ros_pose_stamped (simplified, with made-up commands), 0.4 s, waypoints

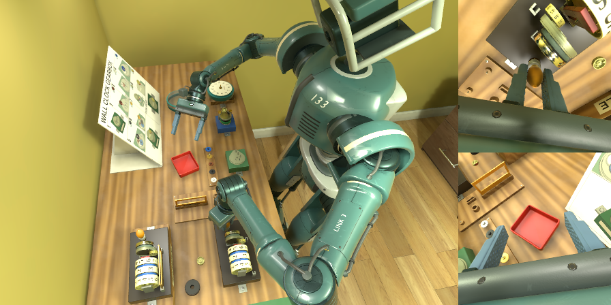R 456 -172 117, 40 72 -58, 87 -49 -1, 80. L 366 172 70, 4 0 -100, 84 54 3, 21. Base. Camera 448 543 912, -13 -60 -79, -98 18 2
right_pose: {position: {x: 0.4561, y: -0.1720, z: 0.1172}, orientation: {x: -0.767, y: -0.447, z: -0.396, w: 0.236}}
right_gripper: {position: 0.0797}
left_pose: {position: {x: 0.3663, y: 0.1717, z: 0.0700}, orientation: {x: 0.477, y: 0.878, z: 0.007, w: 0.018}}
left_gripper: {position: 0.0207}
base: {forward: 0.0000, left: 0.0000, turn_left: 0.000}

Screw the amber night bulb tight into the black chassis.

right_pose: {position: {x: 0.4557, y: -0.1720, z: 0.1173}, orientation: {x: -0.767, y: -0.447, z: -0.396, w: 0.236}}
left_pose: {position: {x: 0.3650, y: 0.1722, z: 0.0700}, orientation: {x: 0.477, y: 0.879, z: 0.007, w: 0.018}}
left_gripper: {position: 0.0357}
base: {forward: -0.0001, left: 0.0000, turn_left: 0.000}
